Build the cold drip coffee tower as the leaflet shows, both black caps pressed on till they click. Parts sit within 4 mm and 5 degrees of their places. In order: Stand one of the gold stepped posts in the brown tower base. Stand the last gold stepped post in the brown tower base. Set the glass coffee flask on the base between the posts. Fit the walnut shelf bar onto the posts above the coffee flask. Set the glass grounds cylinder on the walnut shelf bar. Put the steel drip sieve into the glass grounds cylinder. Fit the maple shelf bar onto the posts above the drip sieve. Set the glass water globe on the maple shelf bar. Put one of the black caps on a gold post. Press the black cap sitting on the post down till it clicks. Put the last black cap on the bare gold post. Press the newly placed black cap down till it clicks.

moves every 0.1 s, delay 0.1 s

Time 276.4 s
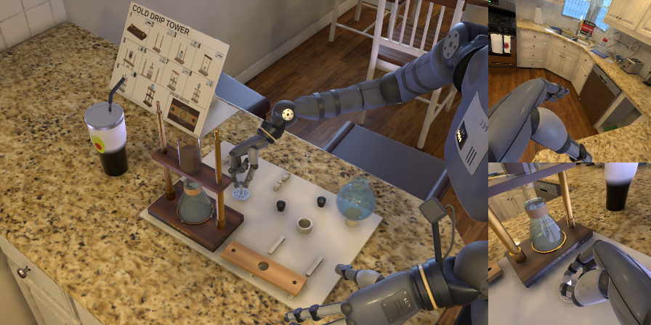C543 R501762513493571430401501511001t515536624i516559626m506544568r490540560l479540555e606719561 L528666363438559551566505574096t515512623i521394624m504394625r487393622l472396602e611708333

R499466499500499500500m500500497r500501497l500501498
R497457498500497500500
R494451496500496500500m500501498r500501498l500501498
R492447495500495500500
R490446494500494500500
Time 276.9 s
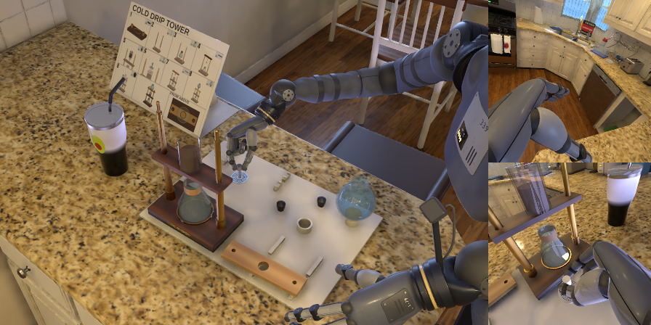C543 R500742512495571430400500508001t515536624i516559626m506544564r490542557l478541552e603714566 L528666363438559551566505574096t515512623i521394624m504394625r487393622l472396602e611708333

R489445493500493500500
R488446491500493500500
R486447491500493500500
R484448489500493499500
R481449487500493500500
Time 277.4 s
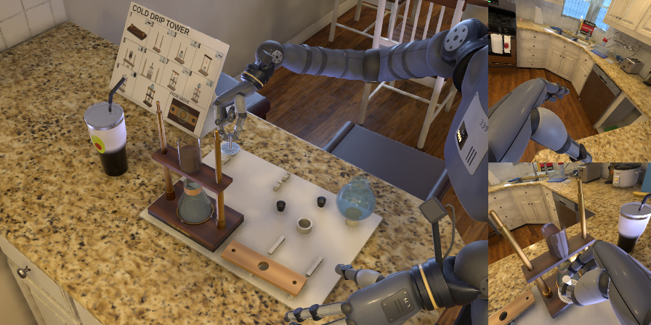C543 R493713508504571430400500495001t515536624i516559626m506545564r490542556l478541551e589704567 L528666363438559551566505575096t515512623i521394624m504394625r487393622l472396602e611708333

R477453484500493500500
R473459482500492500500
R470469480500493500500
R470481479500494500500
R474494482501496500500
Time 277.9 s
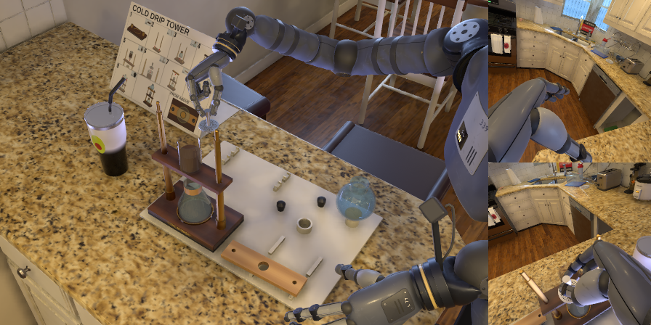C543 R480689499514571431402501481001t515536624i516559626m506545564r490542556l478541551e567692556 L528666363438559551566505575096t515512623i521394624m504394625r487393622l472396602e611708333

R480503486501498501500
R488512492500499501500
R494516497
R498512500
hold
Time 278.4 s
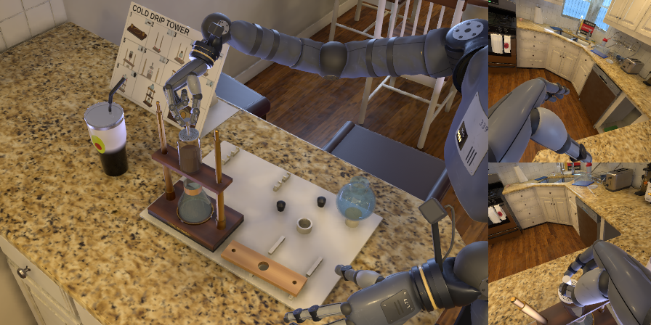C543 R471693493517571432403501476001t515536624i516559626m506545564r490542556l478541551e559688546 L528666363438559551566505574096t515512623i521394624m504394625r487393622l472396602e611708333

R500500500
hold
R500501500
R500503500500500501500
R500506501499500503500
R500509501
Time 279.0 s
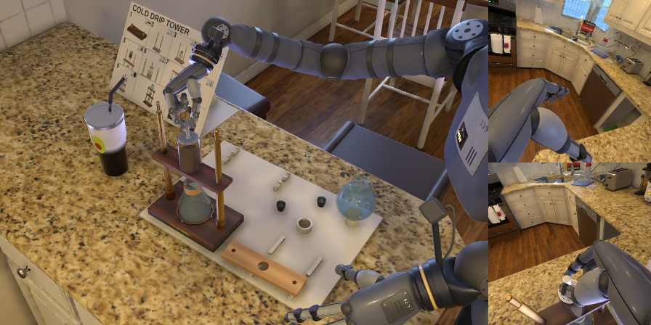C543 R471694493516572432403500477001t515536624i516559626m506545564r490542556l478541551e559689546 L528666363438559551566505575096t515512623i521394624m504394625r487393622l472396602e611708333

R501512500
R500515500
R500516500
R500514500
R501512500
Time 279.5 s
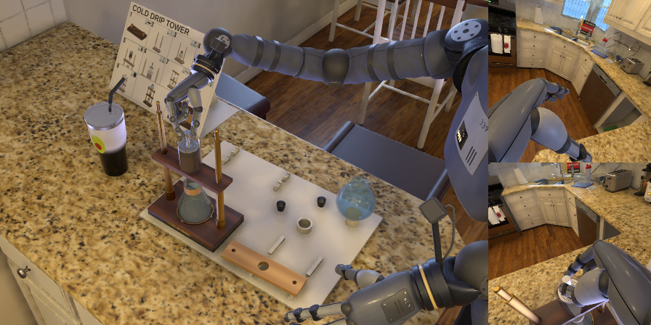C543 R471700493515571432403498477001t515536624i516559626m506545564r490542556l478541551e561693546 L528666363438559551566505574096t515512623i521394624m504394625r487393622l472396602e611708333

R501507500
R500502500
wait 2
R500500500t501508497i501491497m500500499r499501500l500501500
Rt500503499i500497499r500501500
R500499500t500499500i500501500m500500501r500499500l500499500
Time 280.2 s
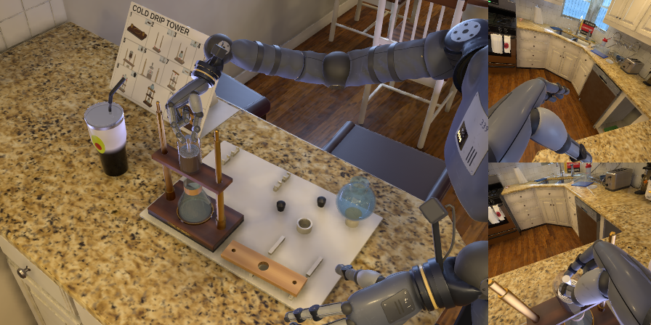C543 R471704493515571432403498477003t516535624i516560626m506545563r490542556l478541551e562694546 L528666363438559551567505574096t515512623i521394624m504394625r487393622l472396602e611708333

Rt500498500i500502500m500500501r500499500l500499500
R500499500t500497500i500503500
R500498501t500496500i499504500
R499492504t500493500i499506500m500500502r500499502l500500503
R499486508m500497505r500499506l501499503
R502481511m500499504r500499505l501499506e499489509
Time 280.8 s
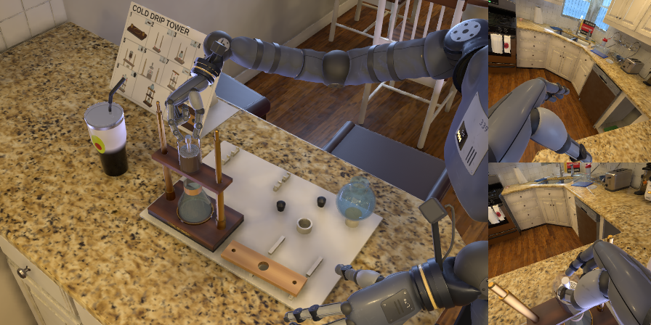C543 R470701494515571432403498477012t515528625i515566626m506545565r490541557l478540553e561694546 L528666363438559551566505574096t515512623i521394624m504394625r487393622l472396602e611708333

R508480512
R518484509m500500502r500500502l501499504
R526491505m500500502r500500502l500500502
R526495503m500500502r500500502l500500502
R522497501m500500502r500500502
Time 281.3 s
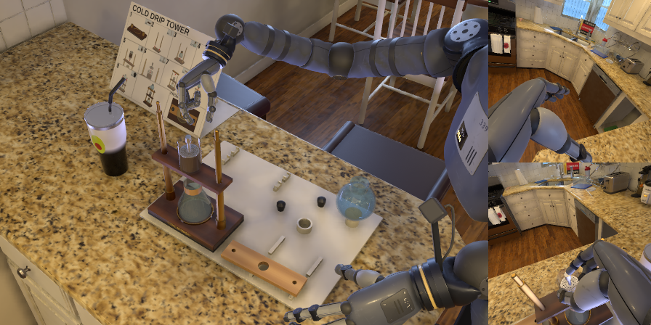C543 R479694498515572432403498477015t515526624i515568626m506543570r490540563l478539559e565692553 L528666363438559551567505574096t515512623i521394624m504394625r487393622l472396602e611708333

R513499500m500500502r500500502
Rm500500502r500500502
Rm500500502
Rm500500502
hold
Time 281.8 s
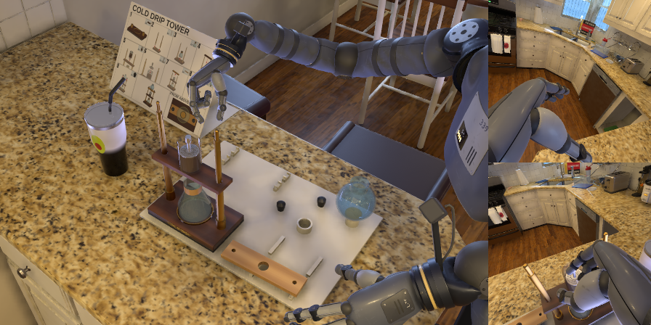C543 R483693498515571432403498477014t515526624i515568626m507543573r490540566l478539560e569694557 L528666363438559551566505575096t515512623i521394624m504394625r487393622l472396602e611708333

Rt500496501i500505501m499500505
Rt499485502i501516502m499505523
Rt499472501i504528501m498527544
Rt500470498i507529498m497551544
Rt501477496i506520496m499555525
Ri505509497m503533505
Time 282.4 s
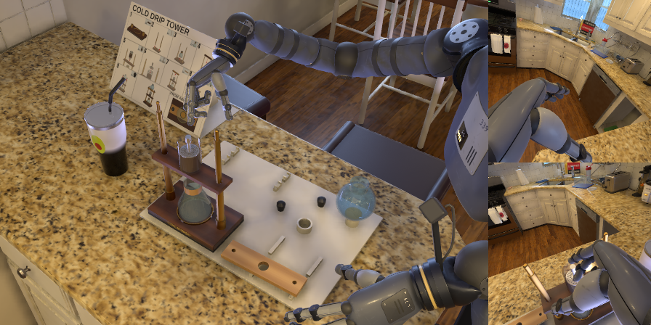C543 R483693498515571432403498477068t514500626i519597627m503569619r490540566l478539560e569694557 L528666363438559551566505574096t515512623i521394624m504394625r487393622l472396602e611708333

Rm503516500
Rm502507500
hold
hold
hold
R500498500t500503501i500502500m500499500
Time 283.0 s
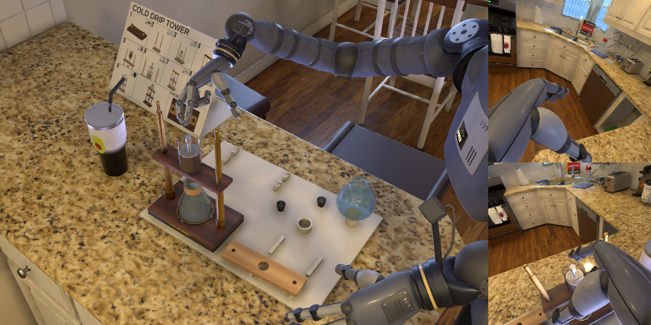C543 R483693498515571432403498477096t515488623i523601626m506606626r490540566l478539560e569694557 L528666363438559551566505574096t515512623i521394624m504394625r487393622l472396602e611708333

R502489500502498501500t499515502i500494500m500491500
R505480498504496503500t499517502i500490500m500488500
R512478495506494504500t500513500i500489499m500489499
R520480493507492504500t500507499i500491499m500489499
R532488489508491505500i500496500m500495500
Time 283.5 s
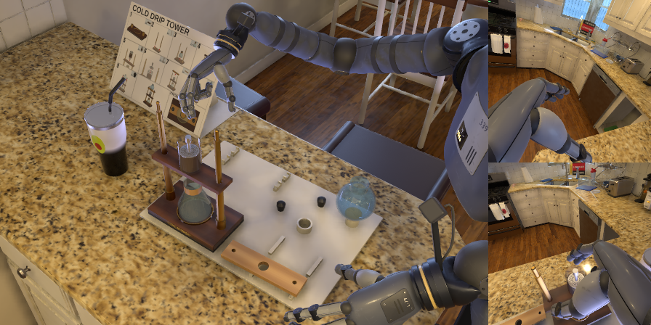C543 R486686498516576437404496471074t515504625i523591626m506595625r490540566l478539560e567691557 L528666363438559551566505574096t515512623i521394624m504394625r487393622l472396602e611708333

R541498486509490506500t500502500i500497500m500495500
R545509484508490506500m500497500
R544517483508490506500m500497500
R539526478509490505500
R531533474509490505500
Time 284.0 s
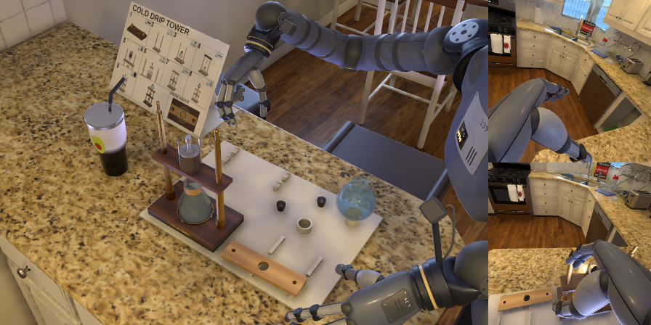C543 R507688490517586453412492454064t515508624i523586625m506587625r490540566l478539560e574693563 L528666363438559551567505574096t515512623i521394624m504394625r487393622l472396602e611708333

R522538470509489506500
R515542469509489506500
R510544469509490506500
R507544469509491506500
R504544469509491506500
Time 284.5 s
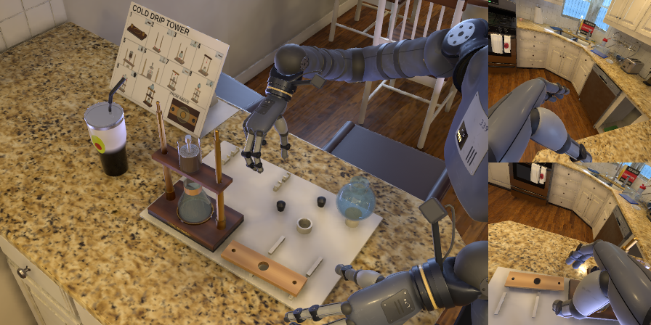C543 R518712473514596474424493435063t515508624i523586625m506586625r490540566l478539560e575703557 L528666363438559551566505575096t515512623i521394624m504394625r487393622l472396602e611708333

R501544469508491506500
R499545469508491506500
R498545469508491506500
R496545470508491506500
R495544471507492505500
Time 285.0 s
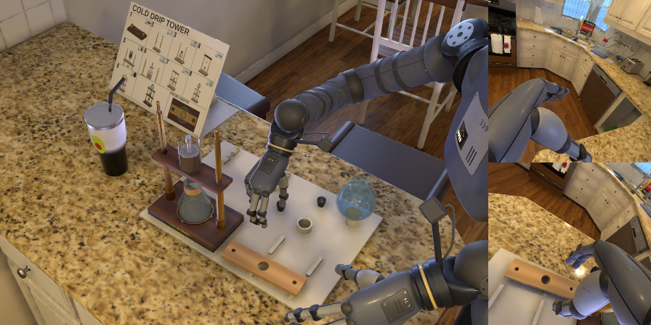C543 R518734459507599490436497423063t515508624i523586625m506586625r490540566l478539560e573709546 L528666363438559551566505575096t515512623i521394624m504394625r487393622l472396602e611708333

R496542477506494504500
R498540484504496504500
R499533492502498503500
R499524497
R500512500
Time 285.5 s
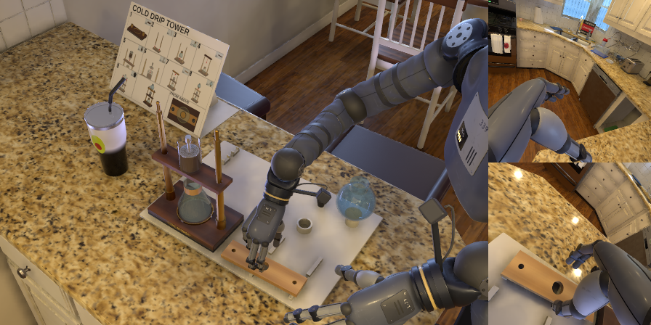C543 R516756448501600500445501417063t515508624i523586625m506586625r490540566l478539560e572715534 L528666363438559551566505575096t515512623i521394624m504394625r487393622l472396602e611708333

R501503500500500500500
R500500500
hold
R500501501
R500509501
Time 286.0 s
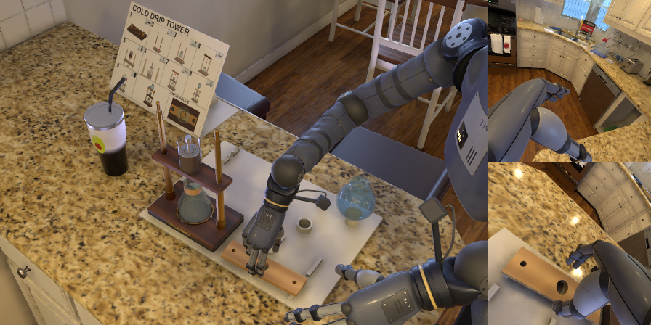C543 R516759448501600501445501416063t515508624i523586625m506586625r490540566l478539560e573716534 L528666363438559551566505574096t515512623i521394624m504394625r487393622l472396602e611708333

R501517501
R501520500
R500518500
R500510500
hold
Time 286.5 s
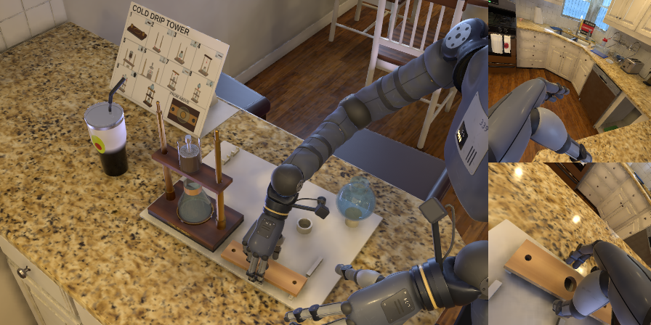C543 R516767448501600501445501416063t515508624i523586625m506586625r490540566l478539560e575718533 L528666363438559551566505575096t515512623i521394624m504394625r487393622l472396602e611708333

hold
Rt500504500i500495500m500496500
Rt500505500i500494500m500495500
Rt500505500i500495500m500495500
Rt500504500i500495500m500495500
Rt500504500i500495500m500495500
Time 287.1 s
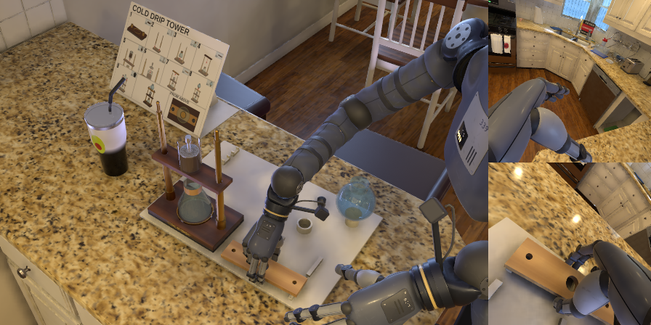C543 R516768448501600501445501417054t515512624i523580625m506581625r490540566l478539560e575718532 L528666363438559551566505574096t515512623i521394624m504394625r487393622l472396602e611708333

Rt500499500i501500500m500495500
Rt501513499i500496500m500495499r500500499l501500499
Rt502527495i499489499m500490497r500500497l501500497
Rt503538490i498483497m500485495
Rt502535491m499484495r500500497l501500497
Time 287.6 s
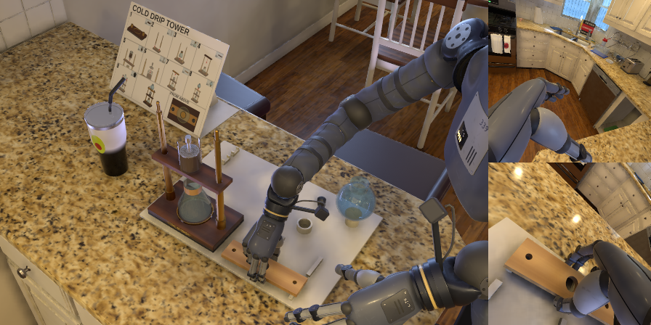C543 R516768448501600501445501417049t516514624i524578625m506578625r490540565l479539559e575718532 L528666363438559551566505574096t515512623i521394624m504394625r487393622l472396602e611708333

Rt502536490i498480496m499481495r500500497
Rr500500497l500500498
Rr500500497l500500498
R500498500
R500489500r500501497l500501498e496495504
